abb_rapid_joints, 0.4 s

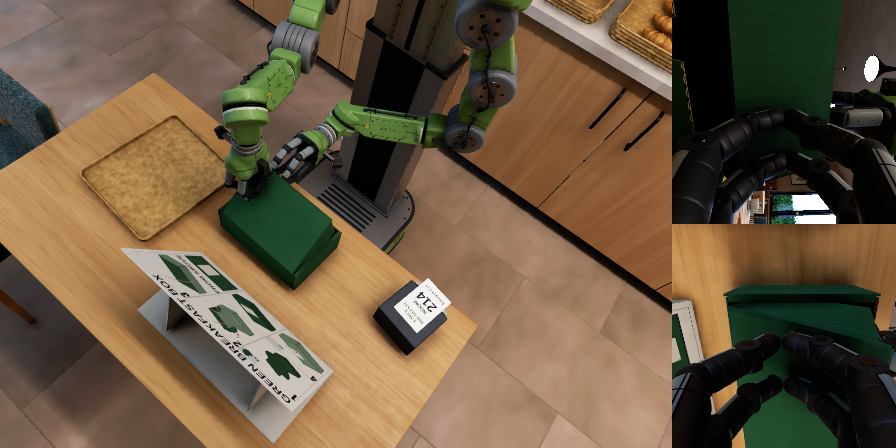R joints -23 5 58 53 118 150 -39, 521 -7 159, 3 2 -100, -100 -1 -3, 1, tips 18 -10 146, 18 7 145, -18 7 146, -18 -9 147. L joints -62 -26 13 96 62 75 79, 435 8 142, 100 1 6, -6 0 100, 0, tips 18 6 146, 18 -7 145, -18 -4 145, -18 8 146. Torso joints 737. Base. Camera 911 427 1084, -43 -22 -88, -64 76 12
T_ROB_R: MoveAbsJ [-23.2,4.8,58.0,52.8,118.5,150.3,-39.2], vmax, fine, tool0;
T_ROB_R: g_MoveTo 0.5;
T_ROB_R: Set_thumb [18.3,-9.7,146.4];
T_ROB_R: Set_index [18.4,6.8,145.4];
T_ROB_R: Set_middle [-18.4,7.1,146.0];
T_ROB_R: Set_ring [-18.4,-9.2,146.9];
T_ROB_L: MoveAbsJ [-61.8,-26.4,12.9,96.4,61.7,74.6,78.8], vmax, fine, tool0;
T_ROB_L: g_MoveTo 0.0;
T_ROB_L: Set_thumb [18.4,5.5,145.5];
T_ROB_L: Set_index [18.4,-6.9,145.0];
T_ROB_L: Set_middle [-18.4,-4.1,145.0];
T_ROB_L: Set_ring [-18.4,8.0,145.9];
Set_torso [737.4];
Set_base [0.0,0.0,0.0];

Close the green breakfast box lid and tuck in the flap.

T_ROB_R: MoveAbsJ [-24.4,2.9,57.7,53.0,117.6,150.5,-38.4], vmax, fine, tool0;
T_ROB_R: g_MoveTo 7.2;
T_ROB_R: Set_thumb [18.3,-9.8,146.4];
T_ROB_R: Set_index [18.4,13.2,147.7];
T_ROB_R: Set_middle [-18.4,12.5,147.9];
T_ROB_R: Set_ring [-18.4,-9.4,146.9];
T_ROB_L: MoveAbsJ [-62.2,-27.7,14.1,97.8,68.5,73.6,75.1], vmax, fine, tool0;
T_ROB_L: Set_thumb [18.4,3.5,144.4];
T_ROB_L: Set_index [18.4,-5.3,144.7];
T_ROB_L: Set_middle [-18.4,-1.6,143.9];
T_ROB_L: Set_ring [-18.4,4.4,144.2];
Set_base [0.1,0.0,0.0];
